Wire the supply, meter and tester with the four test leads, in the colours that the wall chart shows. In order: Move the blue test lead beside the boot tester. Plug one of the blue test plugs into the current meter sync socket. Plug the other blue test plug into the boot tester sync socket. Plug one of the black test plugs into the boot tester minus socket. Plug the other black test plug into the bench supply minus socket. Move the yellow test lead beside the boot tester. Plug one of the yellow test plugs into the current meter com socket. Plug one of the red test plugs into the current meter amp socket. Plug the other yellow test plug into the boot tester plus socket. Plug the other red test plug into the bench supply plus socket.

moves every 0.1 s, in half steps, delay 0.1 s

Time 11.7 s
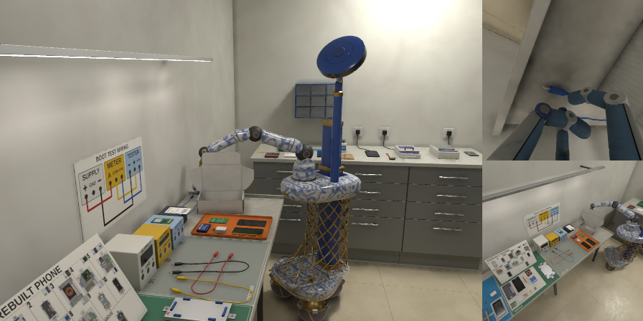C514 R438684792492594467479466408027t500529602i515509632m485509632e520600824

R500510500501498498500
R500510500t500500499
R500512500
R499512502
R499510502
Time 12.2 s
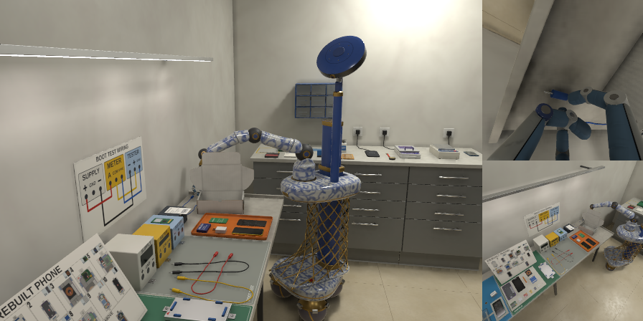C514 R438687792493594467480466408027t500529601i515509632m485509632e519603824

R500510500
R500510500t500500501
R500512500
R500512500
R500512500
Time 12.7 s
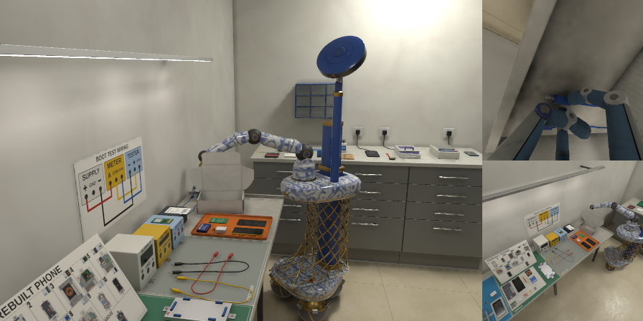C514 R438690792493594467480466408027t500529602i515509632m485509632e518604824

R500510500
R500510500t500500499
R500500500
R500498500
hold
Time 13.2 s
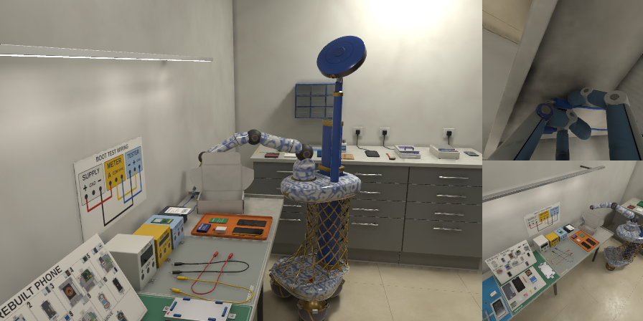C514 R438691792493594467480466408027t500529601i515509632m485509632e518605824

hold
Rt500500501
hold
hold
hold
R500498500
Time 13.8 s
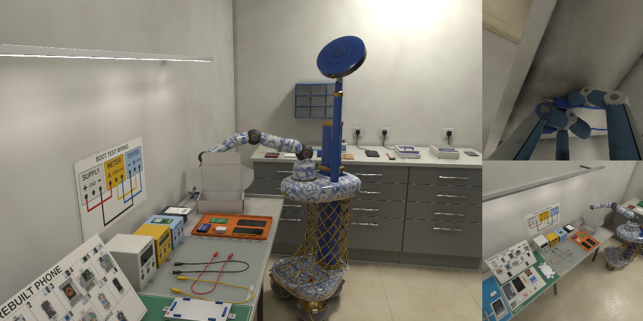C514 R438691792493594467480466408027t500529602i516509632m485509632e518605824

Rt500500499
Rt500499498
Ri498499501m502499501
Ri491495502m509495502
Rt500500501i488494496m512494496
Ri487493493m513493493
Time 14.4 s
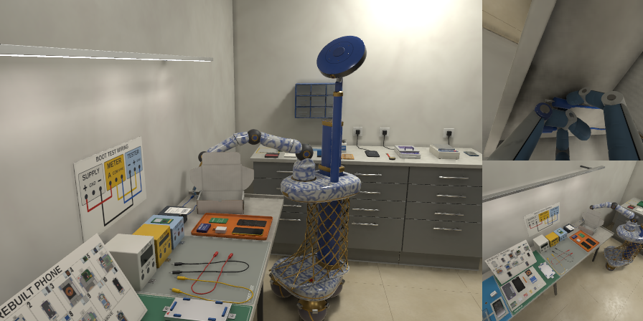C514 R438690792493594467480466408021t500528600i512507634m488507634e518605824

Rt500501502
Rm511497493
Ri488498494
hold
Rt500500499
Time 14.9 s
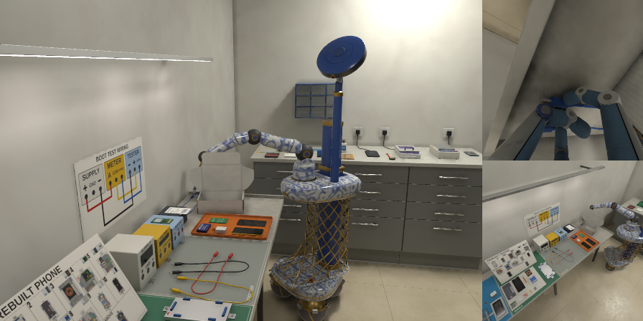C514 R438690792493594467480466408019t500529603i512503633m488503633e518605824

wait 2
R502486507
R503464512500502500500
R504436518
R505416524500504503500
R504398528500502507500
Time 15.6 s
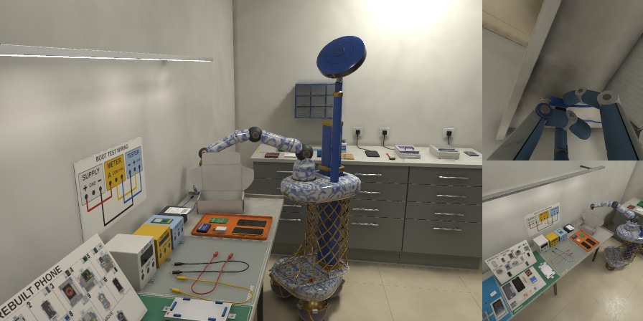C514 R439683794492594467479466408019t500529602i511503633m488503633e520600826

R504384528499498512500
R499378524499494517500
R495378524502492524500
R491378521503488530500
R489378517503486532500
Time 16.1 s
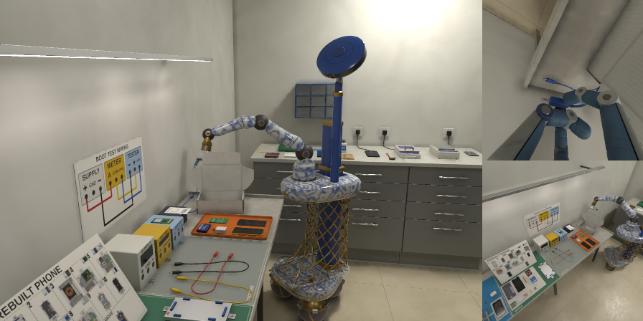C514 R438653801480592467486464408019t500529602i511503633m488503633e530581830

R488380516506486535500
R487380513508486539500
R489380512508484542500
R487380513512486544500
R487382513513488545500
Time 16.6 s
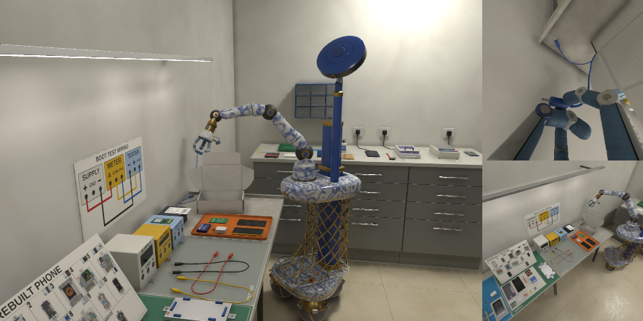C514 R435620805454583467511469406019t500529602i511503633m488503633e544567833

R490382510515490547500
R492380511515492547500
R490378510515492547500
R491380508515494547500
R491380508516498545500
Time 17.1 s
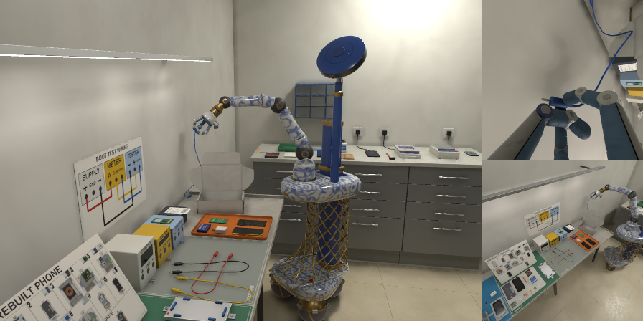C514 R431588808426561472529490405019t500529602i511503633m488503633e557558834

R492378507516500545500
R489376504516500542500
R490376503514502538500
R493374502512502534500
R511370498508502529500
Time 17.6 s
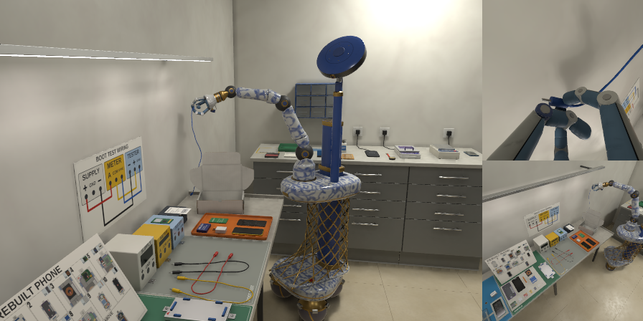C514 R428554810408533478528515405019t500529602i511503633m488503633e564555833

R535372497507502523500
R574394491505498514500
R608426490501494506500
R631458487500492503500
R639482483500490500500
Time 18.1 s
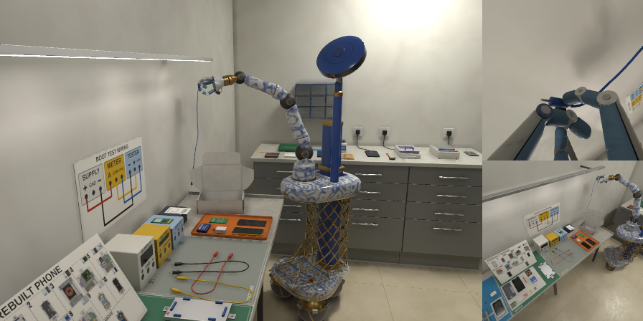C514 R443525809404518478526525407019t500529602i511503633m488503633e574551833

R639496483500488500500
R637500482498486499500e630500504
R637500479500484497500
R635500475500482497500
R631502469500480497500
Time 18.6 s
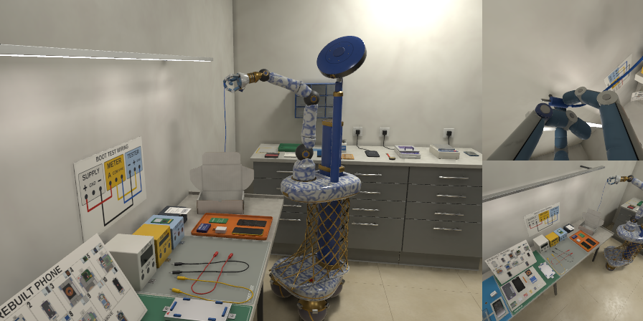C514 R480522804407516468536525410019t500529602i511503633m488503633e610549833

R626502463501476496500
R618500454502472497500
R605500442501468498500
R579500432500468497500
R552500429500470497500e503502520
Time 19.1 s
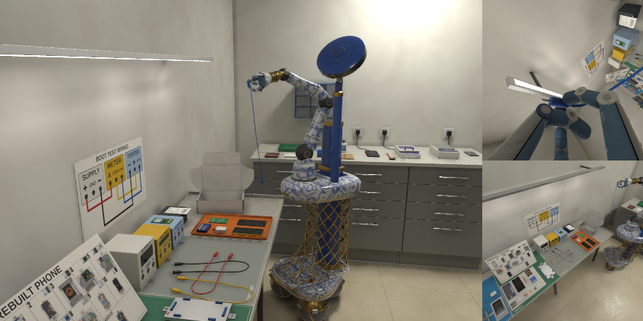C514 R513523792416516448554526420019t500529602i511502633m488503633e632556841

R527500435501476498500
R514502448501482498500
R506500472
hold
R501500498500498500500
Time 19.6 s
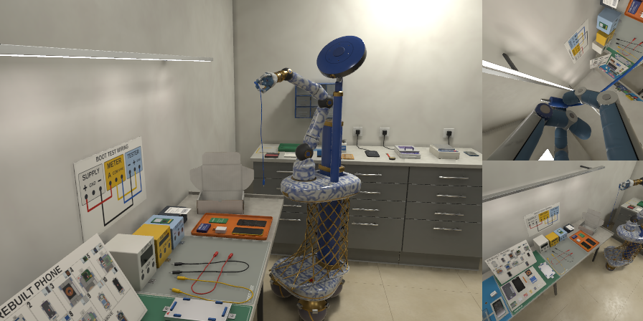C514 R521523778427518434568525431019t500529602i511502633m488503633e630555844

hold
hold
hold
hold
hold
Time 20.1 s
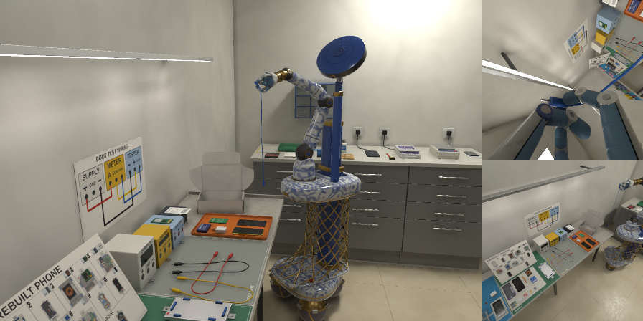C514 R521523778428518433569525432019t500529602i511502633m488503633e630555844

hold
hold
hold
hold
hold
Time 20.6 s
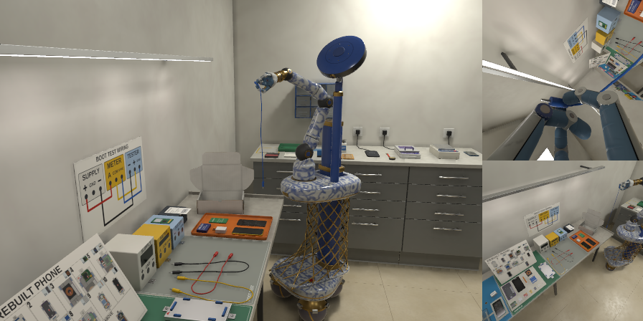C514 R521523778428518433569525432019t500529602i511502633m488503633e630555844

hold
hold
hold
hold
hold
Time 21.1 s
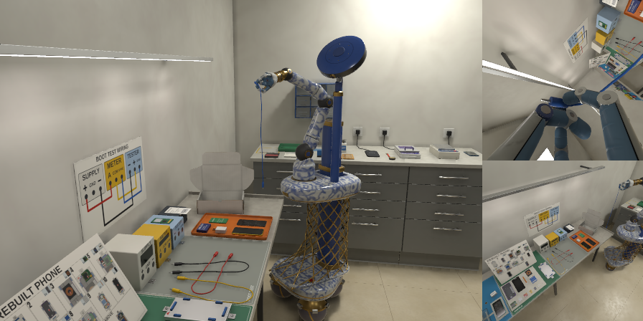C514 R521523778428518433569525432019t500529602i511502633m488503633e630555844

hold
hold
hold
hold
hold
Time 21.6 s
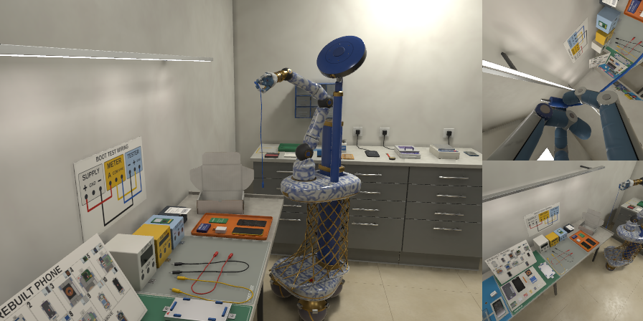C514 R521523778428518433569525432019t500529602i511502633m488503633e630555844

hold
hold
hold
hold
hold
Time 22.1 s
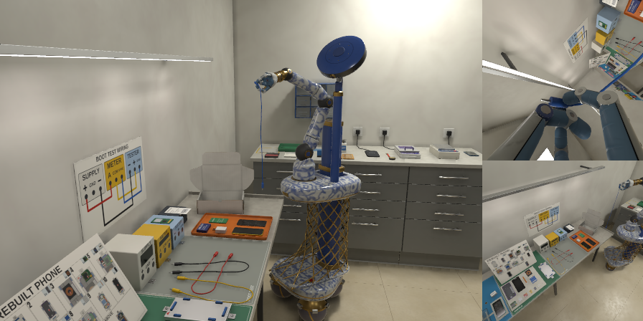C514 R521523778428518433569525432019t500529602i511502633m488503633e630555844

hold
hold
hold
hold
hold
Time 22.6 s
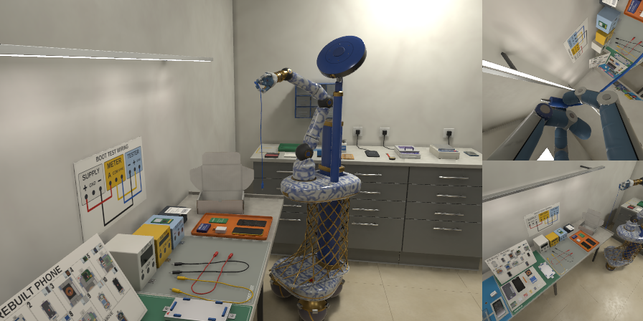C514 R521523778428518433569525432019t500529602i511502633m488503633e630555844

hold
hold
hold
hold
hold
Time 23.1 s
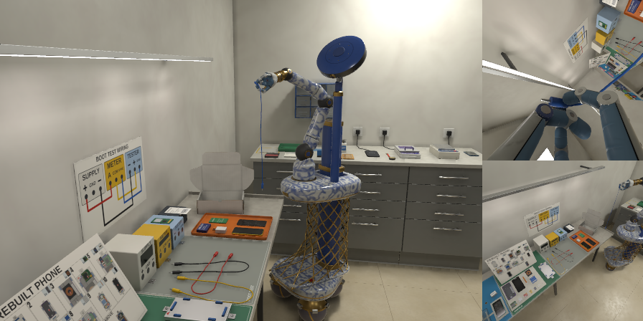C514 R521523778428518433569525432019t500529602i511502633m488503633e630555844

B500501499
B501504498
B501508497
B502511496
B502513495
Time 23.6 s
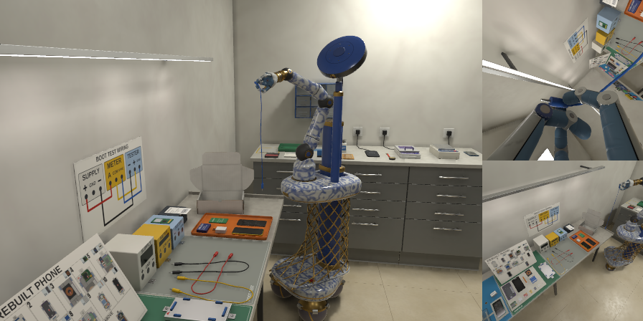C514 R522523777427518434568525432019t500529602i511502633m488503633e631555843

B503516494
B504520492
B504523491
B505525490
B505528489
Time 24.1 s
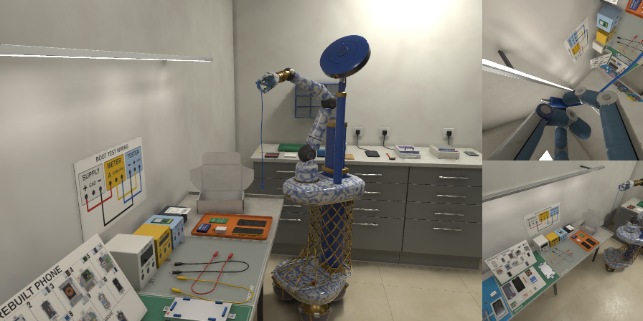C514 R523523770426518436567525430019t500529602i511502633m488503633e634555833

B506531488
R500500497 B506533486
B507535485
B507538485
B507541484
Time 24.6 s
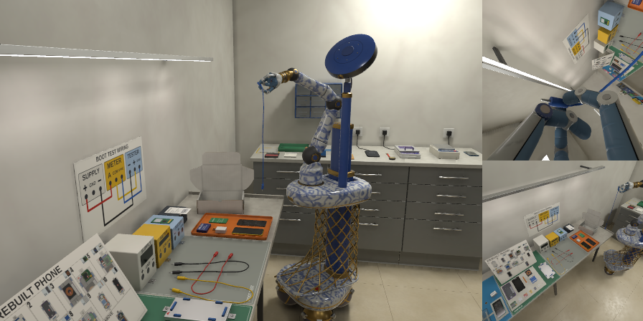C514 R524523758423518439563525427019t500529602i511502633m488503633e638555816

B508543483
B509545482
B509547481
B509549480
B510550480
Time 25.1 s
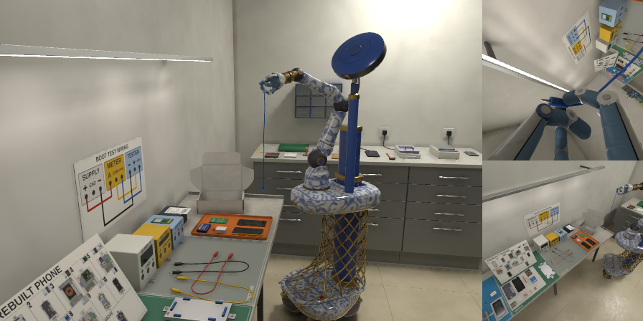C514 R526523741419518444558525423019t500529602i511502633m488503633e643555791

B510552479
B510554478
B511555478
B511556478
B511557477
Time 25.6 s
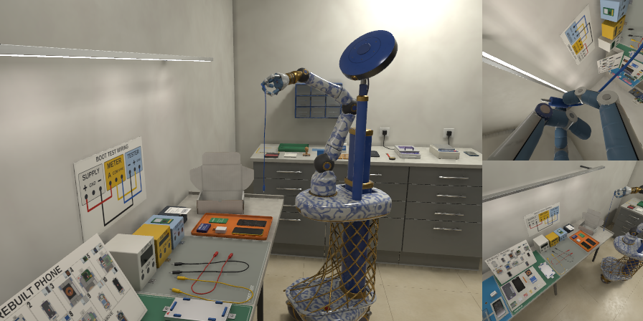C514 R527523720415518451552525419019t500529602i511502633m488503633e647555761

B511558476
B512559476
B512560477
B512560476
B511560476
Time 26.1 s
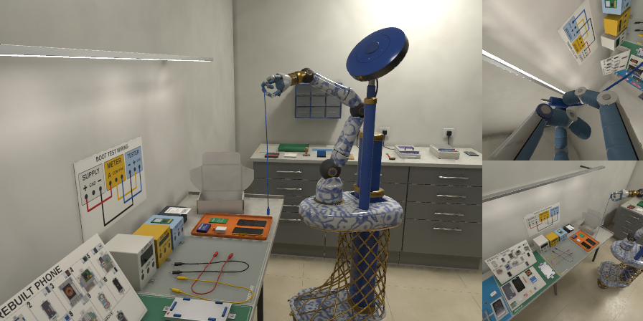C514 R525523697411518459545525414019t500529602i511502633m488503633e649555728

B512560476
B512560476
B512560476
B511560476
B511559476
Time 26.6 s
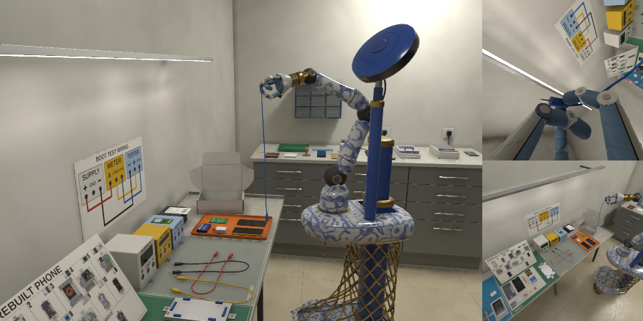C514 R521523674407518467537525411019t500529602i511502633m488503633e648555693

B512558476
B512557477
B511557477
B510556478
B510554478
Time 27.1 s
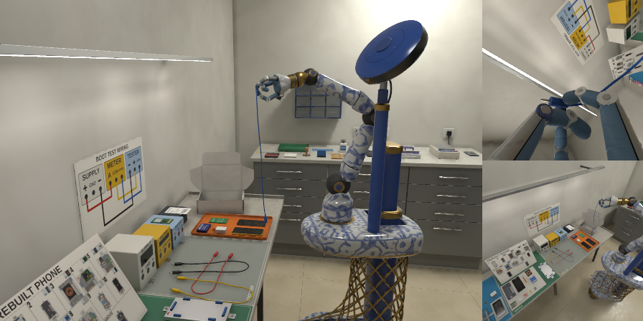C514 R516523652405518475529525408019t500529602i511502633m488503633e643555660

B510553479
B510551479
B510550480
B510548481
B509546482
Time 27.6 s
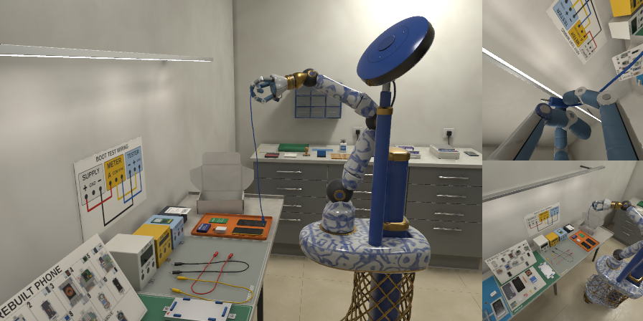C514 R510523633403518483522525406019t500529602i511502633m488503633e637555631

B508543483
B508541483
B507539484
B507537485
B506535486
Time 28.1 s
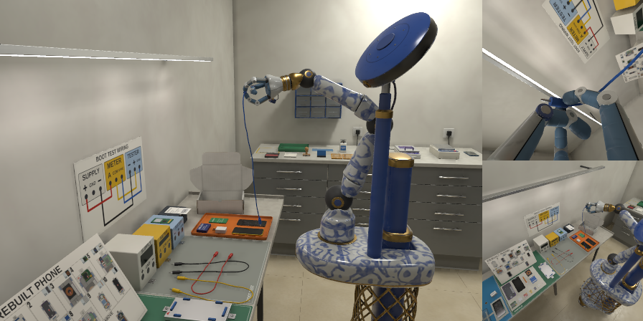C514 R503523617402518489515525405019t500529602i511502633m488503633e630555607

B506532487
B505529489
B505526490
B504524490
B504521491
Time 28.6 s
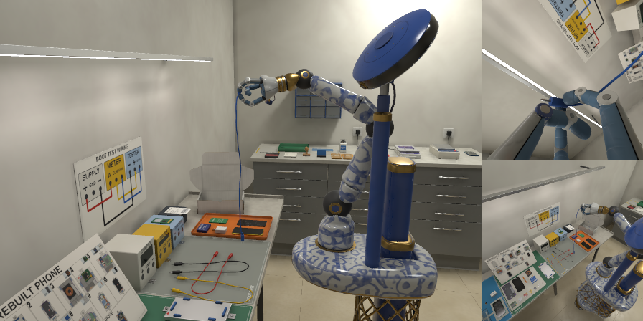C514 R498523606402518493511525404019t500529602i511502633m488503633e624555590

B503518493
B503515495
B502512495
B502509496
B501505498
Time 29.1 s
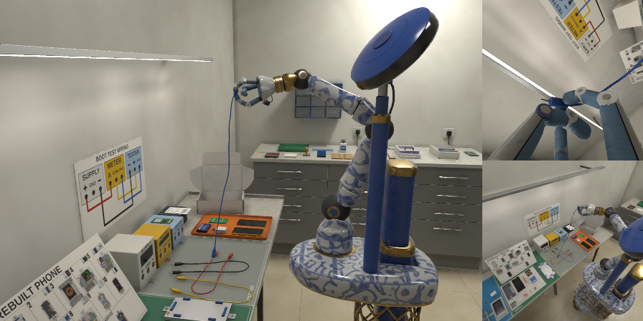C514 R494523600402518496509525404019t500529602i511502633m488503633e621555581

hold
hold
hold
hold
hold
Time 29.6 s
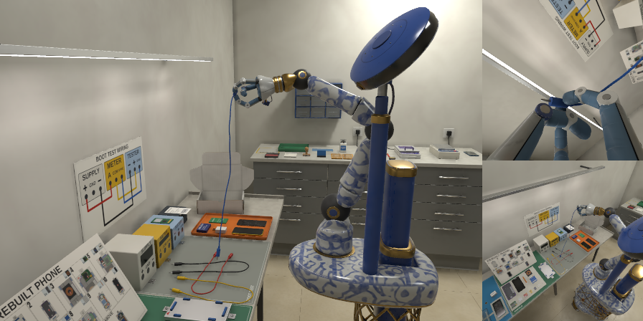C514 R494523600402518496508525404019t500529602i511502633m488503633e620555580

hold
hold
hold
hold
hold
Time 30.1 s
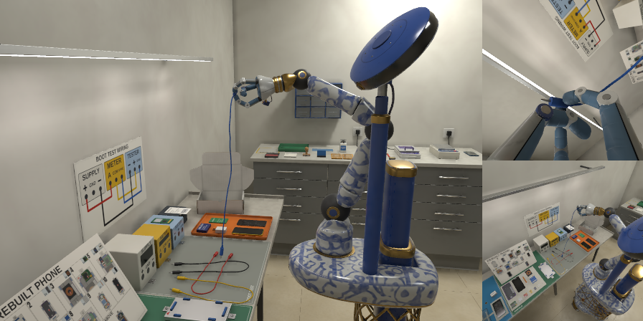C514 R494523599402518496508525404019t500529602i511502633m488503633e620555580

hold
hold
hold
hold
hold
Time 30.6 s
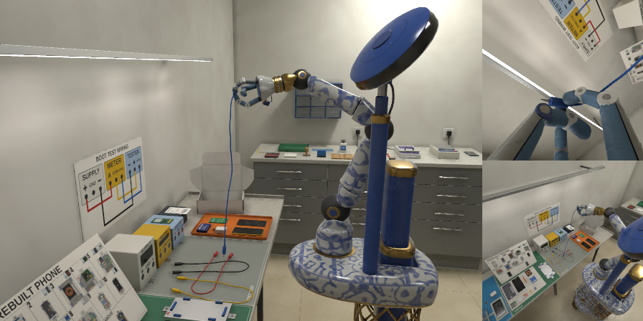C514 R494523599402518496508525404019t500529602i511502633m488503633e620555580

hold
hold
hold
hold
hold
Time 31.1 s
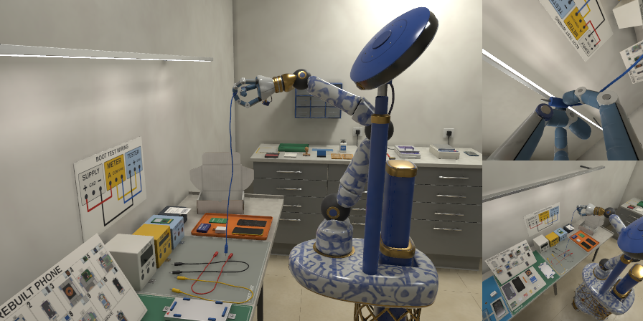C514 R494523599402518496508525404019t500529602i511502633m488503633e620555580

hold
hold
hold
hold
hold
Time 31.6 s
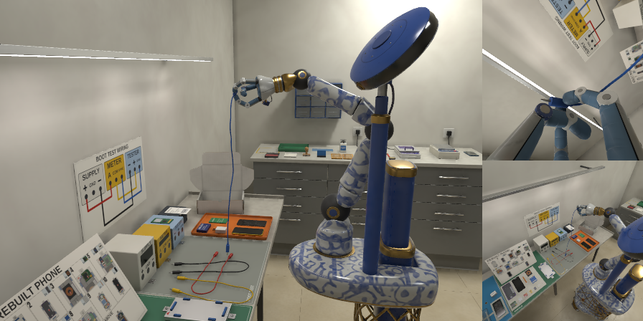C514 R494523599402518496508525404019t500529602i511502633m488503633e620555580

hold
hold
hold
hold
hold
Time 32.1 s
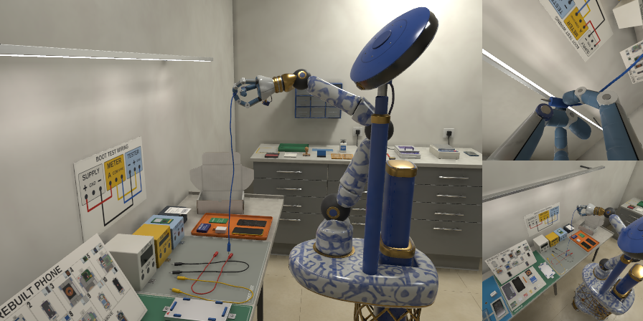C514 R494523599402518496508525404019t500529602i511502633m488503633e620555580

hold
hold
hold
hold
hold
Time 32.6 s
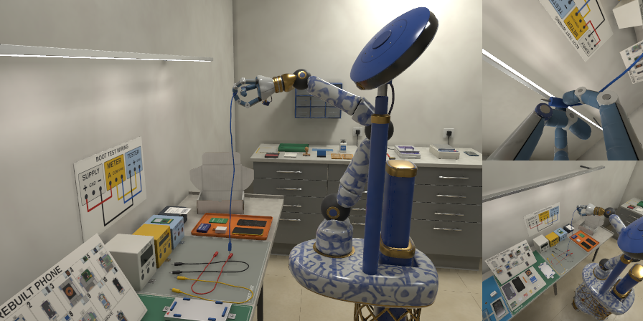C514 R494523599402518496508525404019t500529602i511502633m488503633e620555580

hold
hold
hold
hold
hold
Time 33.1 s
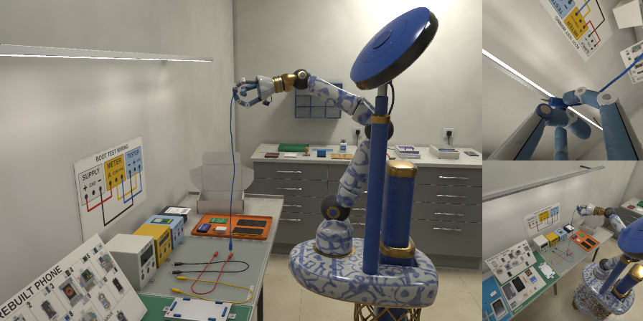C514 R494523599402518496508525404019t500529602i511502633m488503633e620555580

hold
hold
hold
hold
hold
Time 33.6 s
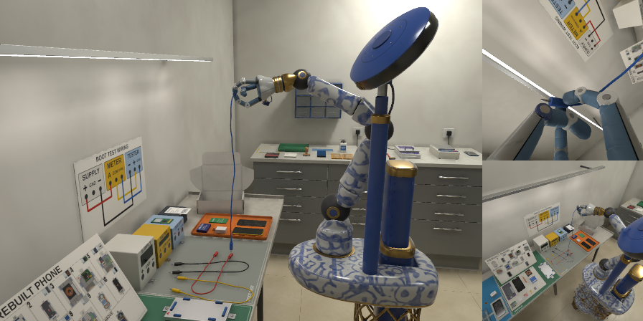C514 R494523599402518496508525404019t500529602i511502633m488503633e620555580

hold
hold
hold
hold
hold
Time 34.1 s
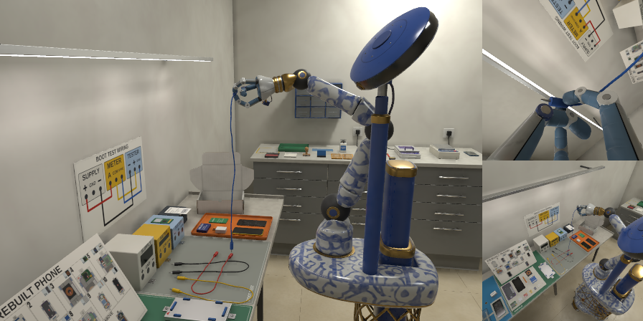C514 R494523599402518496508525404019t500529602i511502633m488503633e620555580

hold
hold
hold
hold
hold
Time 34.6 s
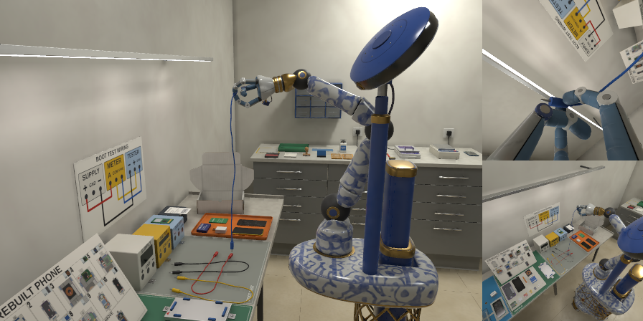C514 R494523599402518496508525404019t500529602i511502633m488503633e620555580

hold
hold
R484500508500502500500
R467500517500506500500
R448500528500508500500
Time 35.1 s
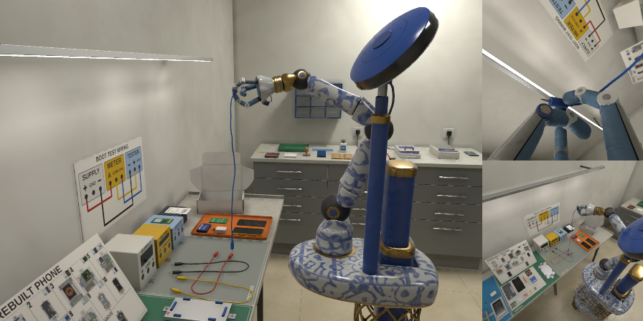C514 R493523600402518497508525404019t500529602i511502633m488503633e619555580

R440500532500510500500
R436500534500510500500
R435498533500508500500
R435498536499508502500
R435500536500508503500
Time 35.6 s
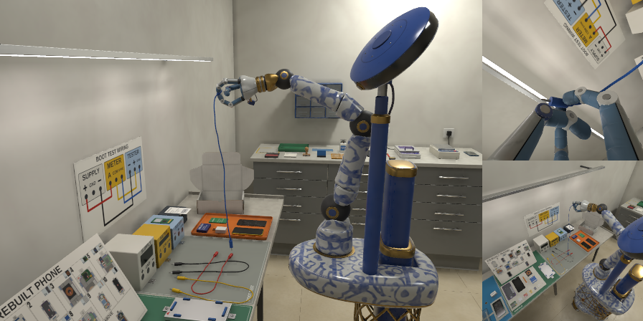C514 R477523608402519504500525403019t500529602i511502633m488503633e606550584

R435500536500508503500
R435500533502508501500
R433500535500508500500
R433500535499506502500
R435504536500506503500
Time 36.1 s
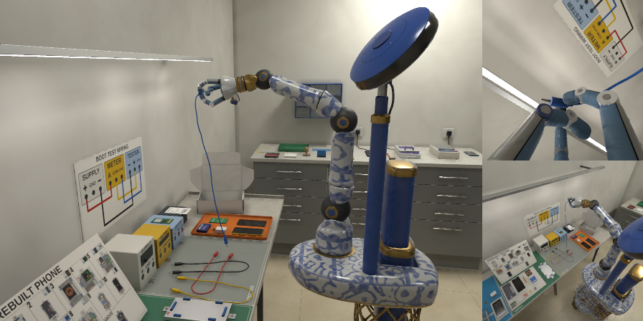C514 R459523618402518511493525404019t500529602i511502633m488503633e590548590

R438510538502506501500
R447522540500506500500
R461538541498506499500
R489552534500506497500
R516560525499504494500
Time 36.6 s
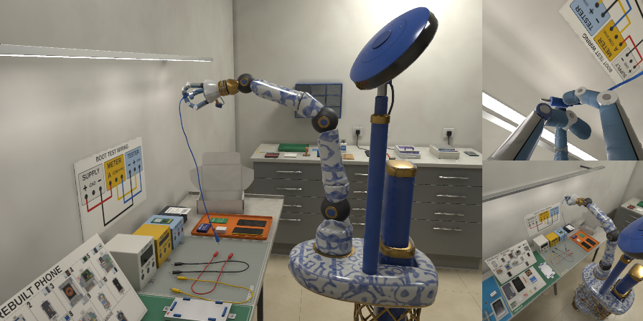C514 R444528628403519516489525404019t500529602i511502633m488503633e576549597

R535560517500502490500
R544558508500502487500
R551558506499500484500
R555558504499498482500
R563566503501496476500
